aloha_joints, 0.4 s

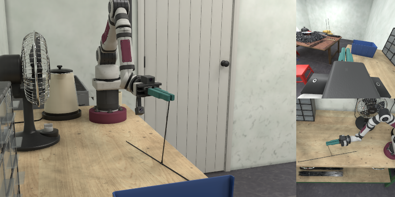R joints -1 46 114 10 -80 27, 596 64 214, 97 23 -5, 23 -97 -1, 3. Camera 1444 -264 398, -93 30 -20, 30 95 0
[-0.024, 0.796, 1.994, 0.172, -1.395, 0.479, 0.03]

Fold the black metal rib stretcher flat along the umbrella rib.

[0.022, 0.811, 2.251, 0.333, -1.836, 0.600, 0.07]
